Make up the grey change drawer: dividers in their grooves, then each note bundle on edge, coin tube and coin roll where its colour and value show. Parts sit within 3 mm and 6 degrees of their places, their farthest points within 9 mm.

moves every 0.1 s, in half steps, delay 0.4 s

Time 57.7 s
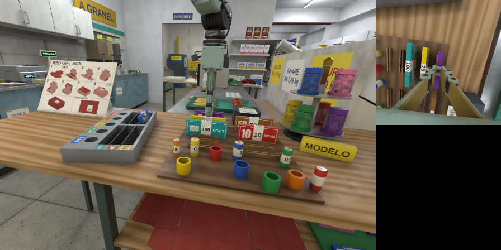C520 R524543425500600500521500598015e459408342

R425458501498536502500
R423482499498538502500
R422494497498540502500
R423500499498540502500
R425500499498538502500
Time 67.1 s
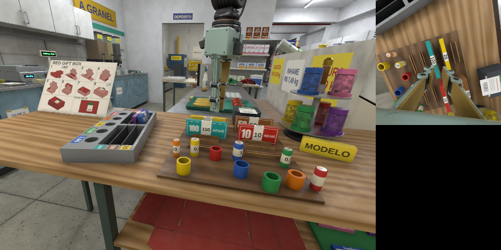C520 R531534401499600500556501583026e459392326

R580514478499474496500
R564526483501480496500
R539532489501488496500
R519530495499494496500
R506520499500498498500
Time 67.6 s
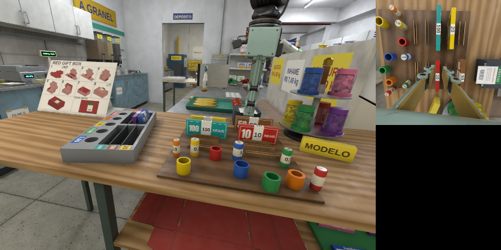C520 R558535393499600500529501596026e475403322

hold
hold
hold
hold
R500500500
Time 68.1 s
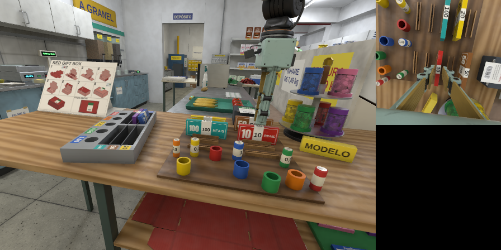C520 R565541391499600500520500598026e481411322

R500506500
R500518500
R500528500
R500530500
R500522500
hold
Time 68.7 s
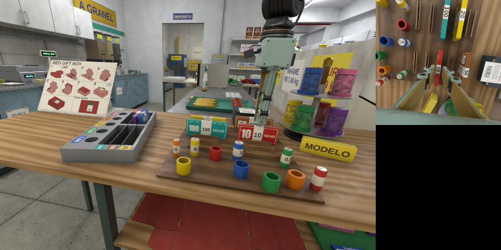C520 R565541391500600500521500598026e481410322

R500502500
hold
hold
R500500500500498500474
hold
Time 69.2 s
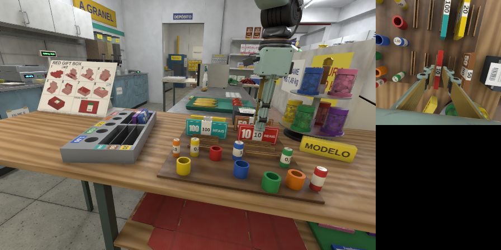C520 R565547391500600500521500598026e482413323

hold
hold
hold
hold
hold
hold
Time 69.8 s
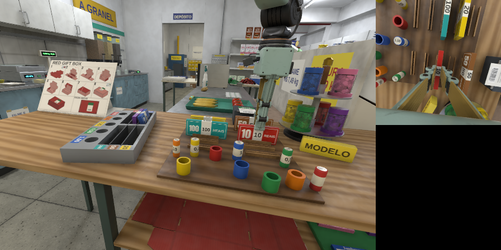C520 R565547391500600500520500598015e482413323

R500488500
R498472500
R492438501500504500500
R483414505500506500500
R459404509500512500500
R436414517500518500500
R413436523498526500500
R399456527498530502500
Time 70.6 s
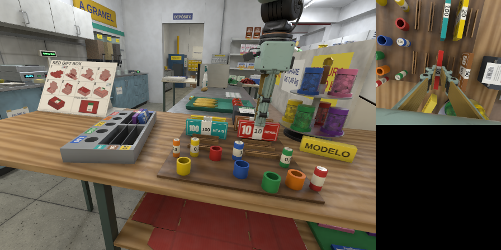C520 R565541391500600500521500598015e481410322

R393482528498534502500
R389494529499534504500
R388500531499534504500
R388500531499534504500
R387500529501534504500
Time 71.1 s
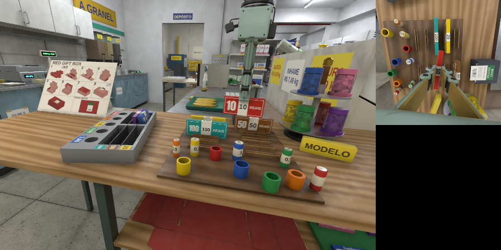C520 R547522395502600501539499592015e466392320

R387498529501534504500
R389498529501534504500
R387500529499534504500
R389500529498532502500
R388500531500532502500
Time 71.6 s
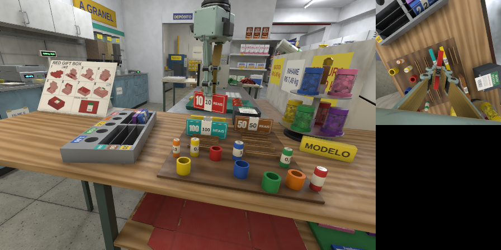C520 R518521403501600500566499575015e449382323

R388500531500534502500
R389500529501534504500
R387498529501534504500
R387500529501534504500
R390500531501534504500
